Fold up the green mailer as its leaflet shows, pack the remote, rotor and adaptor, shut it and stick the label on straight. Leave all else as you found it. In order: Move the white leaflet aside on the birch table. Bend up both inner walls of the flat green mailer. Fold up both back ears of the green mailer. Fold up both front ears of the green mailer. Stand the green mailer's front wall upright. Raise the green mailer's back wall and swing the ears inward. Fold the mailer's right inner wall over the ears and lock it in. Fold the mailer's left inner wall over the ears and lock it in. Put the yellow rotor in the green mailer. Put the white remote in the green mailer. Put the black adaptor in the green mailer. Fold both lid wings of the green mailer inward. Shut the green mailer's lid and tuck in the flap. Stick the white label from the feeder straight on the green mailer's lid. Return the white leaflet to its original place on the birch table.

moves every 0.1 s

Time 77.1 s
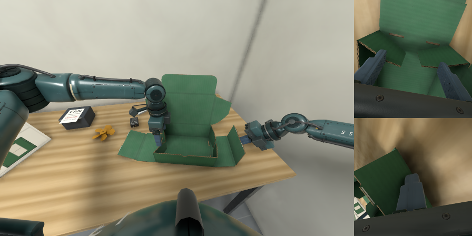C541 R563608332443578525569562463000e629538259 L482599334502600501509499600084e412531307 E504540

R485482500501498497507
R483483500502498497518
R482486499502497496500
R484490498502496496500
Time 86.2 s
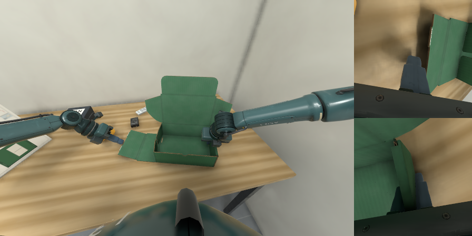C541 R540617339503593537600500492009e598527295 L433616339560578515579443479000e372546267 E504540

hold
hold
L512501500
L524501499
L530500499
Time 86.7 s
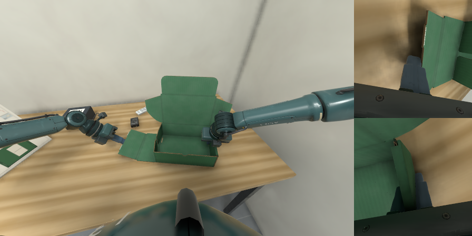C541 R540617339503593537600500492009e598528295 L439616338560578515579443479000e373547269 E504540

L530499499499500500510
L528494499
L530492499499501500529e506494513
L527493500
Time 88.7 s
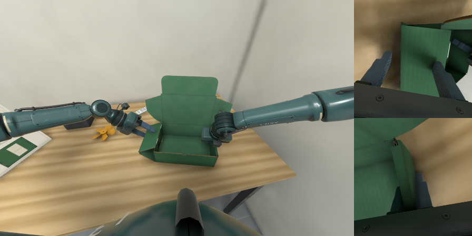C541 R540617339503593537600500492009e598527295 L469603342570571512571434477067e381546283 E504540

L516492502500498509500
L517493503501497513500e514478517
L518494505501496515500e519475521
L517496506501495517500e524474523
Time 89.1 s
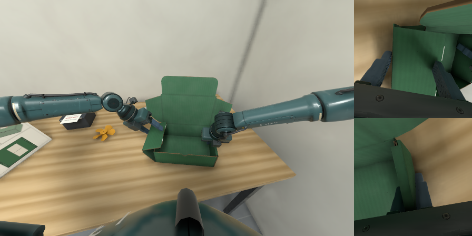C541 R540617339503593537600500492009e598528295 L476599342554583515584449480067e386538290 E504540

L517498507502495518500e529474524
L518500507502495518500
L517505507502495519500
L514509506502495519495
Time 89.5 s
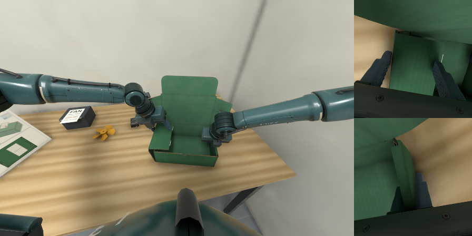C541 R540617339503593537600500492009e598527295 L483599344528594521596475485067e401527301 E504540

L508514504503495519500
L504518503504495518491
L500520502505496514500
L497521502505498508493e515500506
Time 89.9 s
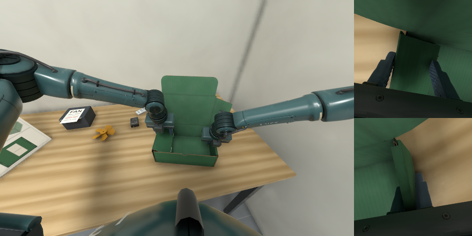C541 R540617339503593537600500492009e598527295 L484606345504596529600498491052e416523307 E504540

L495522502505499503500e506504503
L495521502504500501460
L495515502503500500500
L495508502503500500500
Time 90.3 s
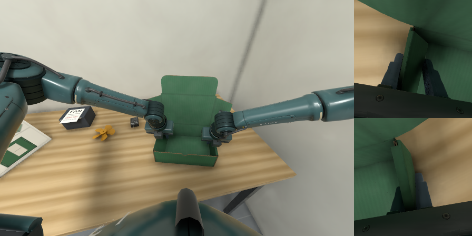C541 R540616339503593537600500492009e598527295 L482612345503593535600500491029e417525308 E504540

L494504502
L497502502500500500500
L499500502500500500500
L500499502
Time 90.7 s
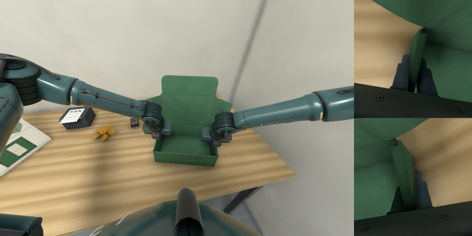C541 R540616339503593537600500492009e598527295 L480612345504593537600500491013e415525308 E504540

L499498502
L498499502501500500496
L498506502
L498513502
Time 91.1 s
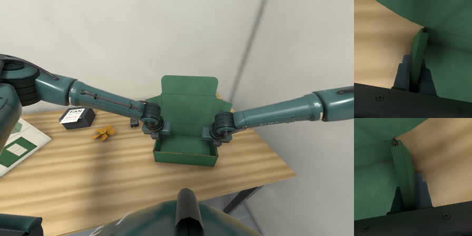C541 R540616339503593537600500492009e598527295 L480612345504592538600499491010e414526307 E504540

L499517502
L499523502
L499526502
L500526501e505511504
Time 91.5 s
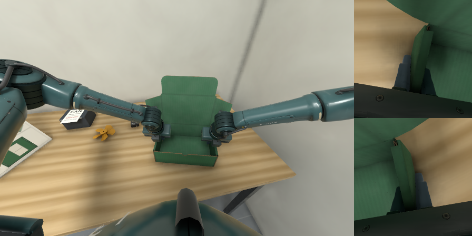C541 R540617340503593537600500492009e598528295 L480616346504592539600500491009e415528309 E504540

L500524501e507509504
Le504509503
hold
hold
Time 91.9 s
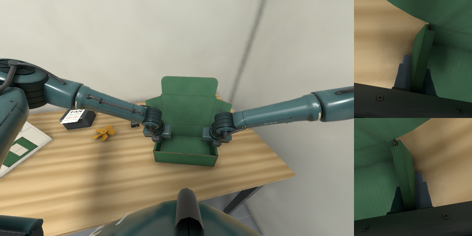C540 R540617340503593537600500492009e598528296 L480617346503593537600500491010e416528309 E504540

R502515501501500500517 L500515502500500500516
R502510501 L500510502
R502504501 L500504502
R503500502 L499500503
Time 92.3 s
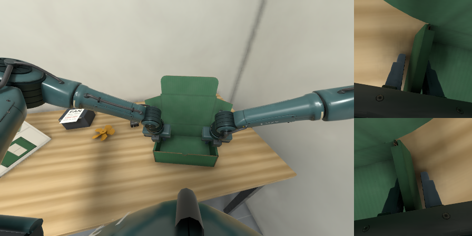C541 R540616338503593536600500492026e598527294 L480616344504593536600500491026e415527308 E504540

R502500502 L499499503
R501498501 L500498501
R500487495 L499488496
R500472489501500500524 L499474490
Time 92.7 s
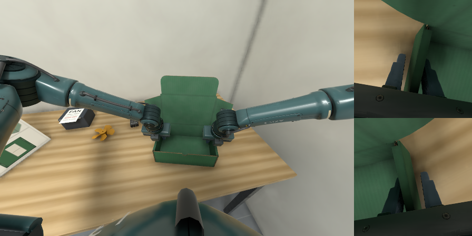C541 R540612337503593537600500491026e599525292 L479612343503593537600500491026e414526306 E504540

R501457482e510472485 L497460484500500500500e488474488
R506450478 L491454480499500500526e482472483
R523455478 L472462482496500500500e468480475
R541466479 L453476486493500501500e455491468
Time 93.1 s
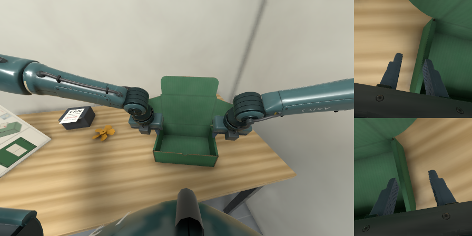C541 R547592328503592538600500491050e607514282 L471595335503594534600500491039e405516299 E504540

R554482481 L443485491492500501500e451501463
R556495484e545525447 L441489495492500501500e455507462
R548501487e535529455 L440493503492500501500e462511465
R535501491499500499500 L441497511492500501500e471515472
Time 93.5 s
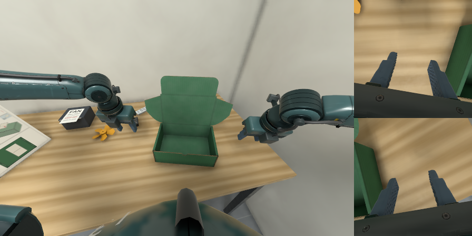C541 R568589322502592538600501492050e626522260 L445590335502597523600500491052e385518283 E504540

R518501496 L440500517491500501500e478519479
R506501499 L442501520491500501500e486518487
L443502522492500501500e492512493
R500501500 L445506521493500501500e497507498
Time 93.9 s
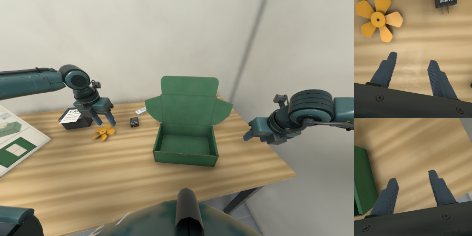C541 R571589321503593537600500492050e628524255 L420590343502599511600499491052e378525276 E504540

L450518519493500501500e502507506
L458529516493500501500
L470530512494500501500
L481524508496500501500
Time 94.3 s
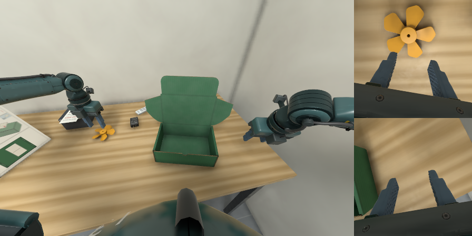C541 R571589321503593537600500492050e628524256 L404601349501600500600499491052e380529279 E504540

L491513504
hold
hold
L500500500
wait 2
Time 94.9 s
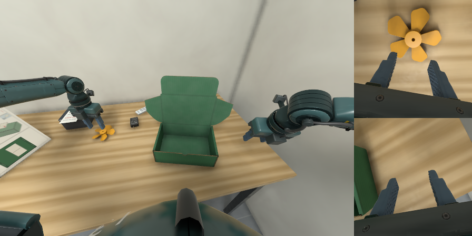C541 R571589321503593537600500492050e628524256 L402603350500600500600500491052e380530280 E504540

R501500500 L500500499
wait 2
L500500500
hold
L499505504
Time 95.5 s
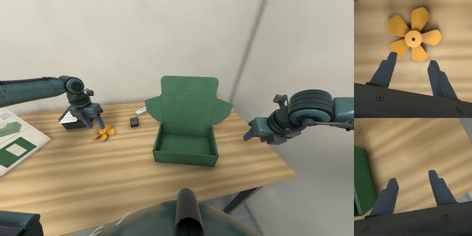C541 R571589321503593537600500492050e628524255 L402603350500600500600500491052e380530280 E504540

L499514512
L499520515
L500522511
L500520506
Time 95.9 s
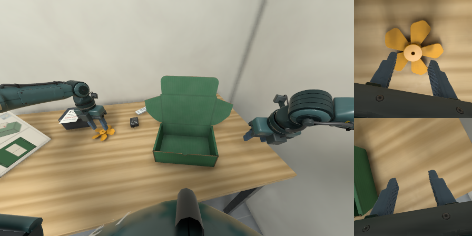C541 R571589321503593537600500492050e628524255 L402610355500600500600500491052e384533285 E504540

L500518502e504505506
L500513500e503501504
L500506500e501500501
L500501500500500500460
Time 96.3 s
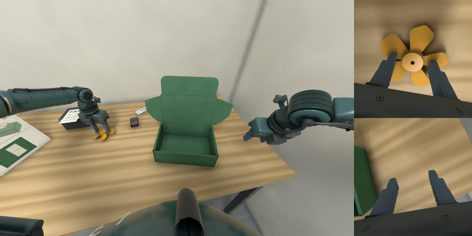C541 R571589321503593537600500492050e628524255 L402616355500600500600500491052e385534287 E504540

L500501500500500500460
L500501500500500500460
hold
hold
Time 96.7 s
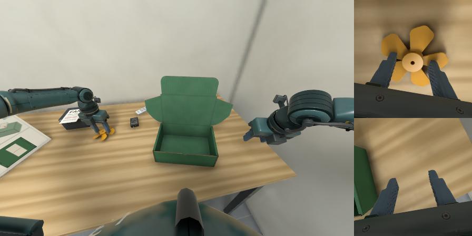C541 R571589321503593537600500492050e628524256 L402616355500600500600500491052e385534287 E504540

hold
L500500500500500500460
L500501499500500500460
hold
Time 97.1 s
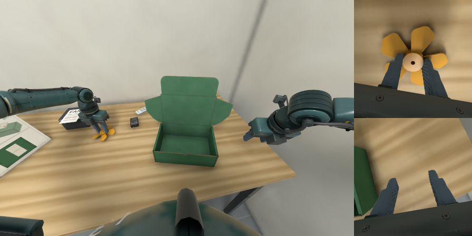C541 R571589321503593537600500492050e628524255 L402616355500600500600500491032e385534287 E504540

hold
hold
hold
L499486500
L500469500
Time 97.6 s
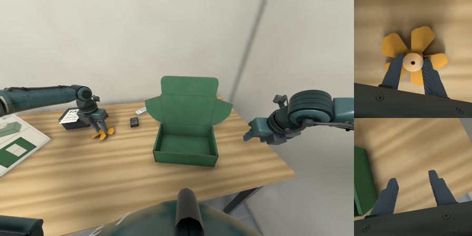C541 R571589321503593537600500492050e628524255 L402612355500600500600500491031e384534286 E504540

R500500499 L503452499
L508446497e497480491
L524455489e499480493
L541470481e500485495
